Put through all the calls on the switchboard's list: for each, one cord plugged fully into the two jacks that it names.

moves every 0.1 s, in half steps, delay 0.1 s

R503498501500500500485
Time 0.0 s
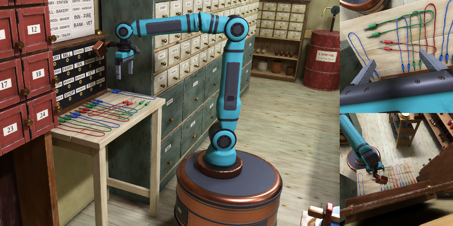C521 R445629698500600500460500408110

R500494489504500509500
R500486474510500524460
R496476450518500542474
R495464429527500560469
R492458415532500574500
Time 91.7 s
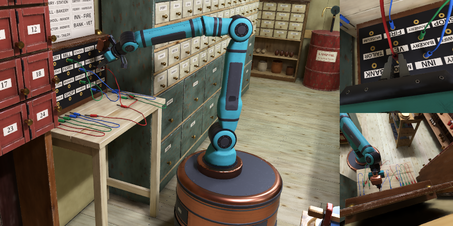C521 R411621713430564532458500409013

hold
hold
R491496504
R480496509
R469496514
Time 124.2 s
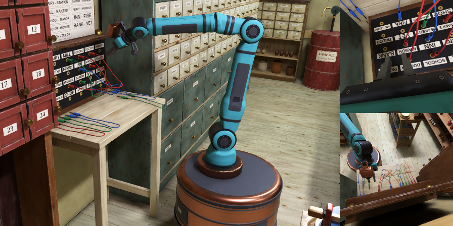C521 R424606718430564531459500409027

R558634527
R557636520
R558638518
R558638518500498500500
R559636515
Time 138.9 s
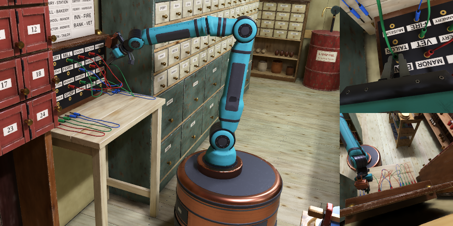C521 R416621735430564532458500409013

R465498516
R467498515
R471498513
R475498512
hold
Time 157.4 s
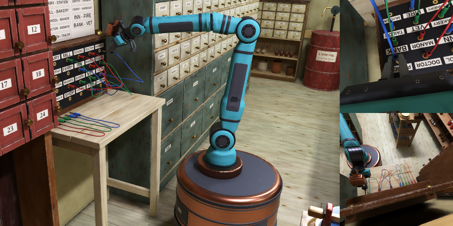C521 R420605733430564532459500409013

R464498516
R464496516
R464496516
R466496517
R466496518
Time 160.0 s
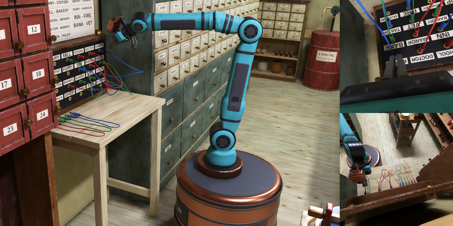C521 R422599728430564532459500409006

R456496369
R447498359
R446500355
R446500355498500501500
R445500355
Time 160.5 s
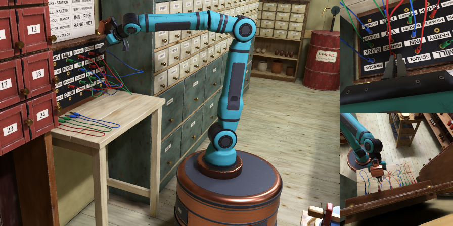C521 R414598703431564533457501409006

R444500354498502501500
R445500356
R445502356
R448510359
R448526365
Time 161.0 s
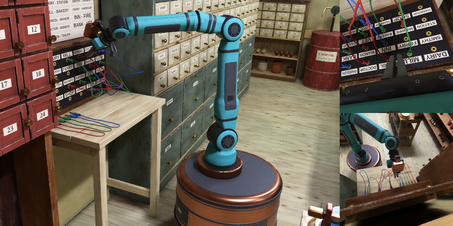C521 R402599675431564534456500410006

R454556382
R461586401500502500500
R469614422
R476630438
R486640458
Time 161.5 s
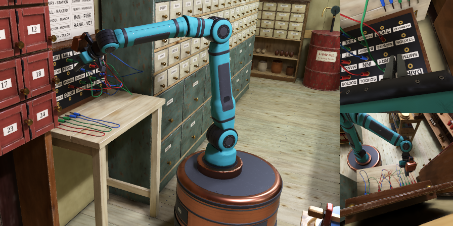C521 R394613654432564534455501410006

R493646472
R499650485498502501500
R500652491
R501650493
R504642498
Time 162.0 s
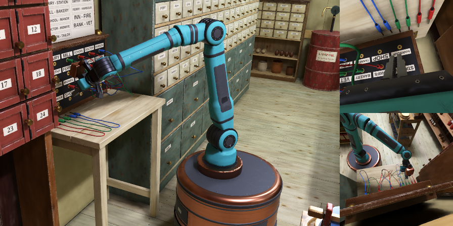C521 R392642649432564535455500411006

R514624518
R524596539500502500500
R533560555
R531530556
R525510544
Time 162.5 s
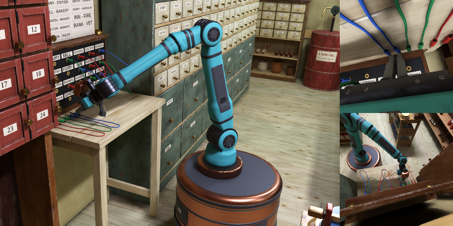C521 R395663655432564535454500411006

R517500527
R510498515
hold
hold
hold
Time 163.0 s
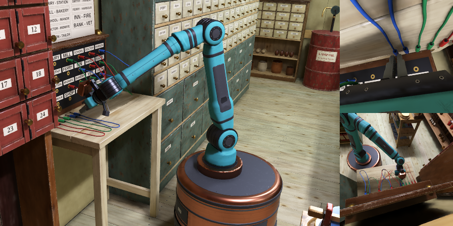C521 R397664658432564535454500411006

hold
R491504509500498500513
R481510515500496500518
R471518522
R470520520500496500500
R473520518
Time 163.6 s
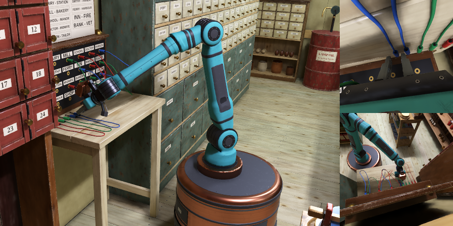C521 R394666661432565534455500411024

R479516512
R485512510
R492508506
hold
hold
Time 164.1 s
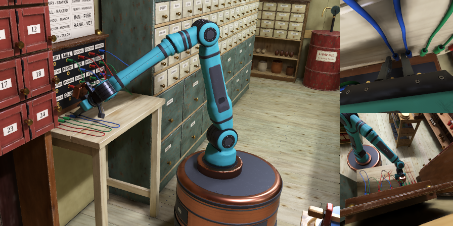C521 R390669663432565534456501410024

hold
R501498502498500501476
hold
hold
hold
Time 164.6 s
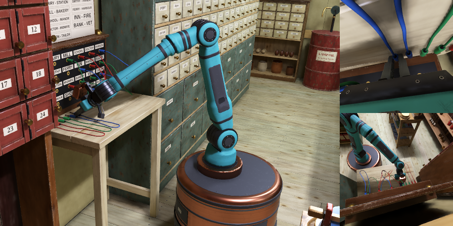C521 R390669663432565534456500410012

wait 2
R521482492501500502500
R539466488503500501500
R559448502510498497500
R568444529516498492500
R564448562525498488500
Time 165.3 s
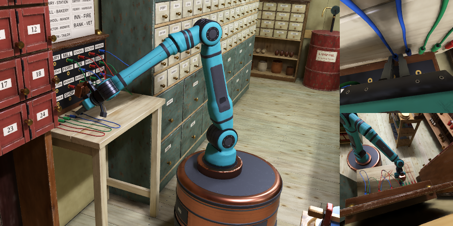C521 R394666662431564534456501410012

R556458584531498485500
R548464597534498484500
R543466601534498484500
R529466601533498485500
R514470597529500487500
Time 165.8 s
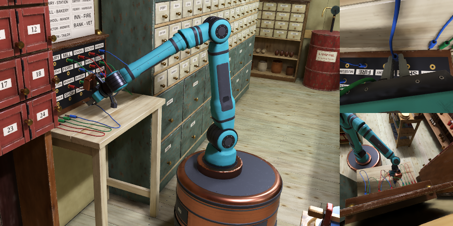C521 R404658676436563545459522411012

R490478579522500490500
R476486559515500493500
R474492534
R480494520
hold
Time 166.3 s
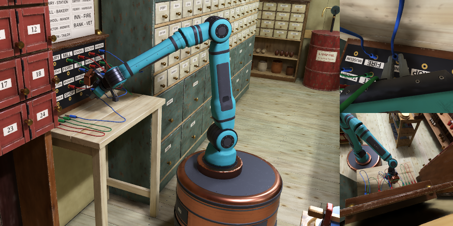C521 R403654691441560553462537415012

hold
hold
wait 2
R489498505
R478500510
R469500514
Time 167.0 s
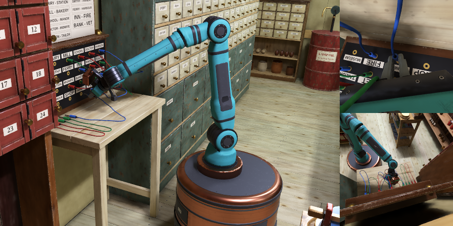C521 R402654692440560554462538416012

R466498518
R464496518
R464494518
R462498518
R466498518
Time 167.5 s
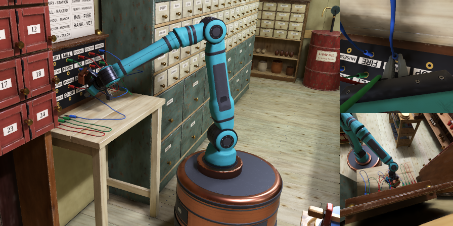C521 R395654695441560554461538416010

R474496514
R481496511
hold
hold
hold
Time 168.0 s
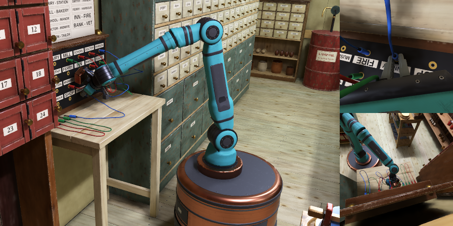C521 R391654697441560554462538416013

hold
R493498503
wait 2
R499498503
R503498501501498502510
R503498501501498502505
hold
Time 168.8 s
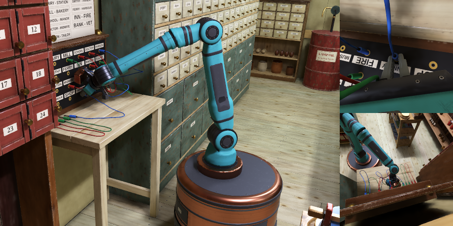C521 R391654697441560554461538416018

R504496500498500501500
R506496499
R517498494
R531502490
R546504486
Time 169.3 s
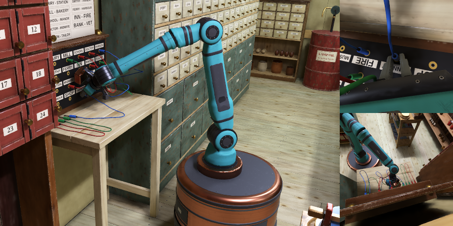C521 R391654696440560554462537416018

R552506483
R550506484
R540506486
R529502491
R518500496
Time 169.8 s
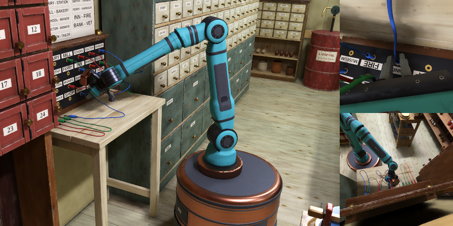C521 R399656693440560554462537416018

hold
hold
R504498500500500500492
hold
hold
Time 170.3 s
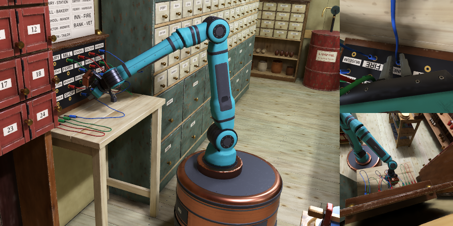C521 R401656693440560554462537416010

hold
R501496502
R494496505
R486496508
R479498512
R475498513
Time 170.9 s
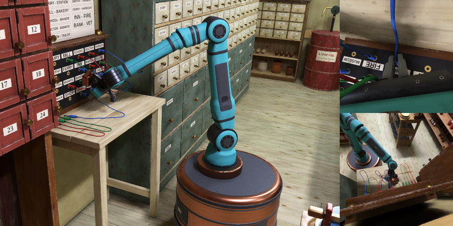C521 R400656693440560554462538416009

R477498513
R479496512
R484496509
R484496507
hold
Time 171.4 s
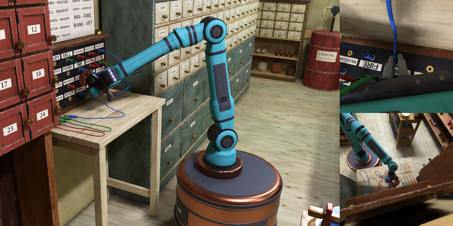C521 R397656695441560554462538416009

hold
hold
R495496502
R500496500502498504509
R502496499
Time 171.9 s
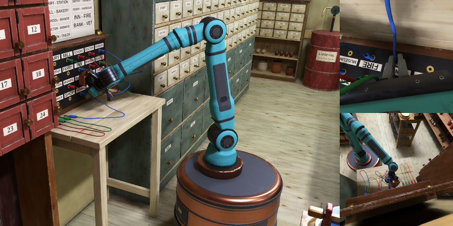C521 R397656695442561554461538416010

R503498501
hold
R508492498
R519482493
R535468486
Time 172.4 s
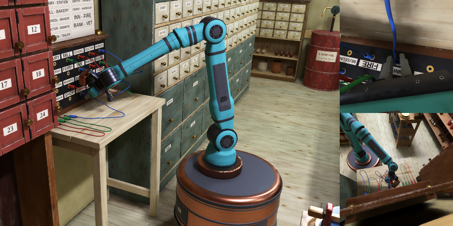C521 R397656695440559554461538416018

R551454477498498501500
R555448466496498502491
R538458448492492501500
R514470428487486501500
R485486402481478502500
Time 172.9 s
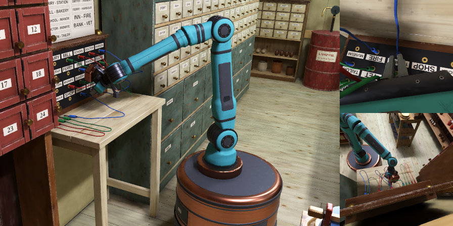C521 R405648688439560551463536414008

R466492382476472504500
R456496367472468506500
R453498366471468508500
R457512375469466507500
R462528394469466508500
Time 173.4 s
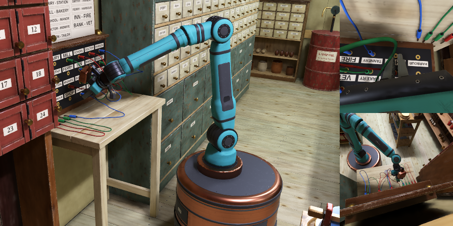C521 R398648666430565530479521405008

R476554429471468506500
R486572462475470506500
R497574488480476504500
R500564502484482503500
R502542504
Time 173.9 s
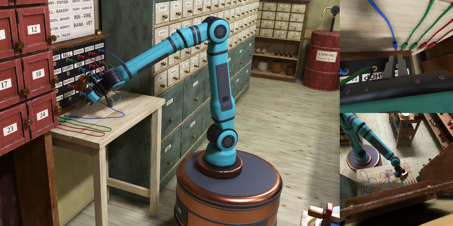C521 R394659654424565505497504400008

R504524504494494502500
R502510502
hold
hold
hold
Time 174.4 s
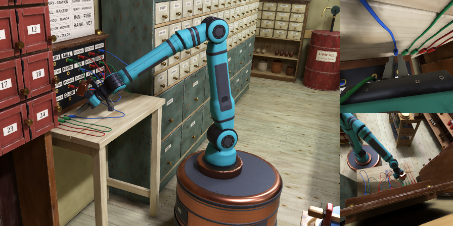C521 R394664655423564500501500400008

hold
hold
hold
hold
hold
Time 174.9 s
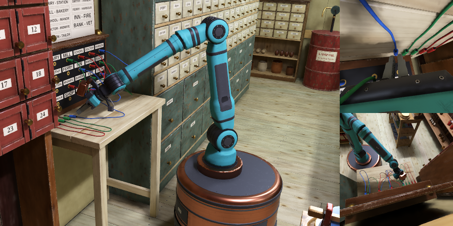C521 R394664655423564500501500400008

R494502500498510500511
R486508500498518500519
R476516500500524500500
R470522501500522500500
R470522502
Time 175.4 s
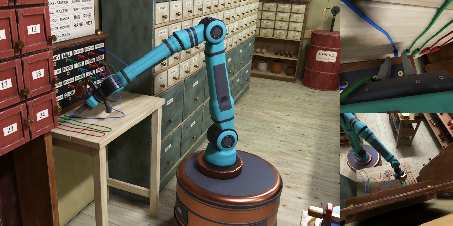C521 R391665655424564506492500400027

R474518502500508500500
R482512502
R490508503
hold
hold
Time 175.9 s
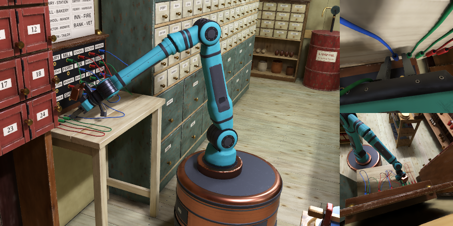C521 R387669655424565510487500401027

R500498500
R500496500500500502473
hold
hold
R502498502500500500500
hold
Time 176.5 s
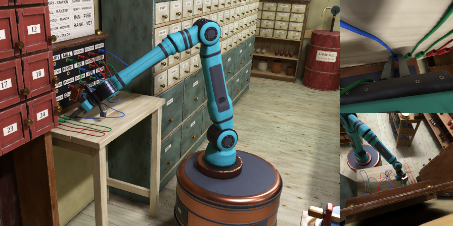C521 R386669655424564510487500401013

hold
hold
R520484498
R535470494
R545452476504504500500
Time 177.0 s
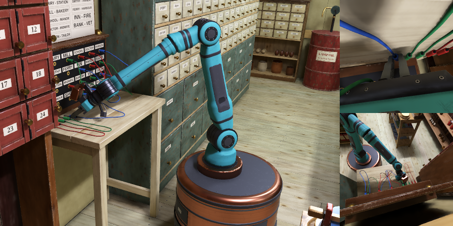C521 R387669655424565510488500401013

R539442459508508499500
R514442438516514496500
R492438426521518493500
R482420438525522492500
R486398458527524493500
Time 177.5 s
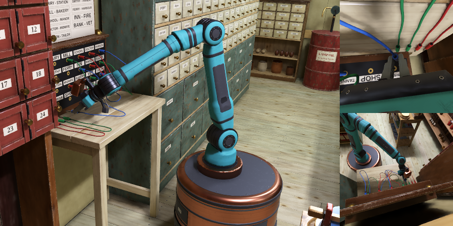C521 R391658645427565520481508402013

R496374482529526492500
R502360500529526493500
R506360513527524492500
R506366525523522495500
R494386538518516496500
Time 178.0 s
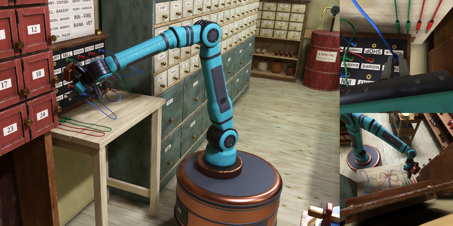C521 R390635643435563543466527410013

R479410547512512498500
R466442542
R462468534
R470486520
R480494514
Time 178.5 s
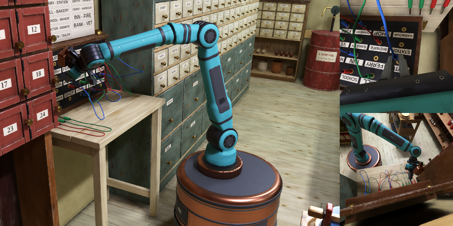C521 R385621650440561551461534414013

hold
hold
R501496502
hold
hold
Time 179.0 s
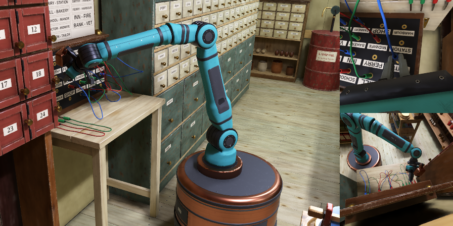C521 R383621651439561551461534414013

hold
hold
R492498506
R481498511
R470498516
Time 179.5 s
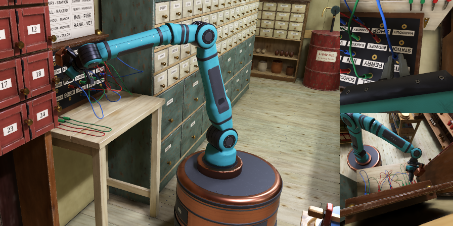C521 R382621651439561551461534414013

R466498517
R464496518
R464496518
R466496518
R468496517501498502500
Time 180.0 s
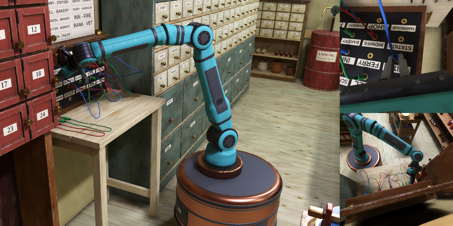C521 R376621654440561552461534414013

R472496515
R472498515
R475498512
hold
R488498508502498504500
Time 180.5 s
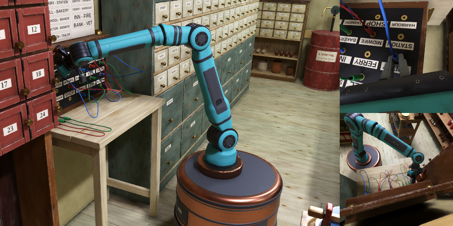C521 R373621655440561552461534414013

R492498506
hold
hold
R497498503
R501498502502498504514
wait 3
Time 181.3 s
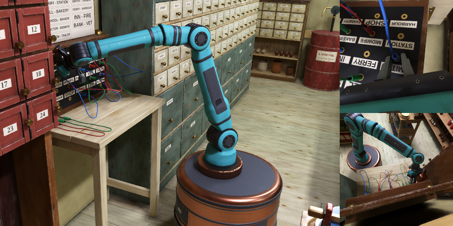C521 R372621656440561552461534415027

R510492498
R528492489
R550488480
R574474469
R584460458498500501485
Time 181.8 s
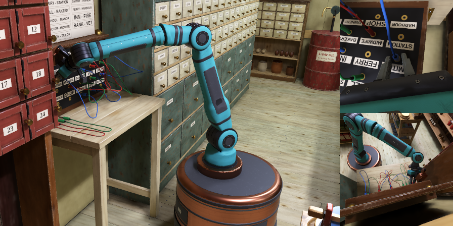C521 R375621655439560552461535414027

R575464442496500502500
R554480430492500501490
R527516424488498503500
R506554430485498505500
R494594442482496508500
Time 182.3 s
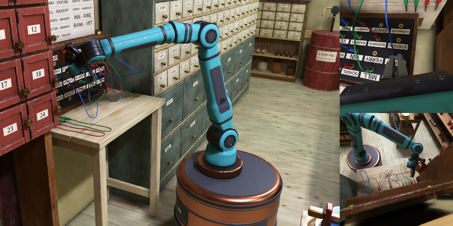C521 R387618642438561549461530413008

R490622457478496510500
R493640470476496510500
R497648482475496508500
R500648489475496508500
R502642499477496507500
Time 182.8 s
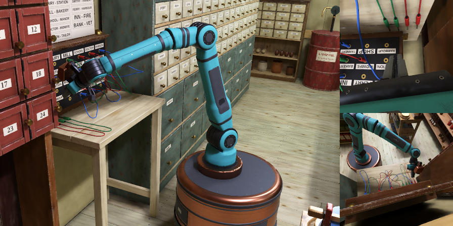C521 R385639635434563540462517409008

R510622520480496508500
R519596542481496508500
R525558557485496506500
R525528559489498504500
R520508546
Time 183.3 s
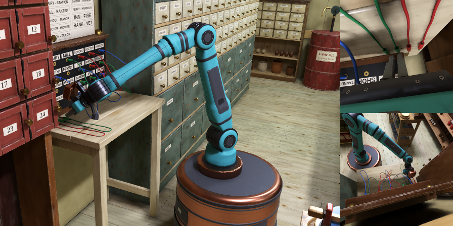C521 R387662639429564530463503407008

R514500531
hold
hold
hold
hold
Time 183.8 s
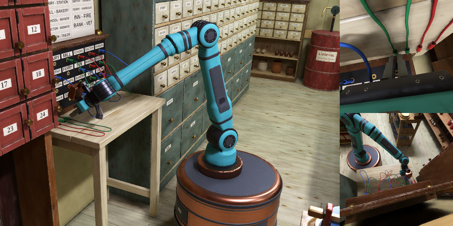C521 R389664645429564528464500407008

hold
hold
hold
hold
R490504506500498500514
R476510511500496500519
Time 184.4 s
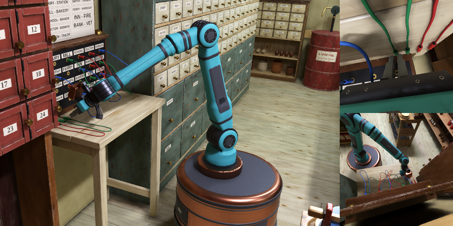C521 R389664645429564528464500407008

R467518515
R465522515
R471520513
R476516511
R484510508
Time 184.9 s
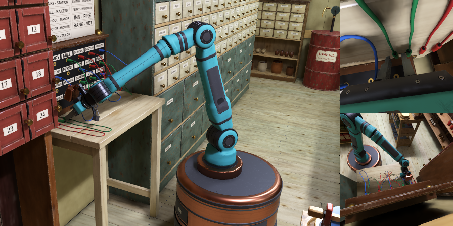C521 R383667647428564527465500406027

R491506505
hold
hold
hold
R501498502498500501473
hold
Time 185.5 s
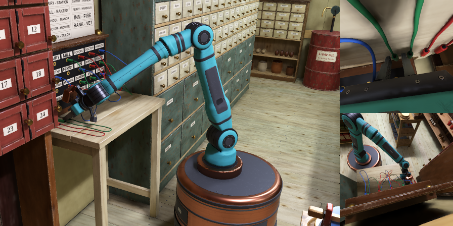C521 R381669648428564527465500406027

hold
hold
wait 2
R523482494
R544466486504500499500
R560444484517504494500
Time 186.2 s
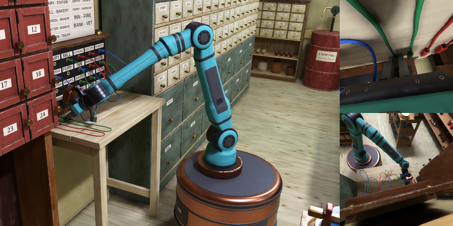C521 R381669648428564526465500406012

R560430489533506486500
R533428503550510479500
R503432518559512475500
R476452527550510480500
R462468528533508486500
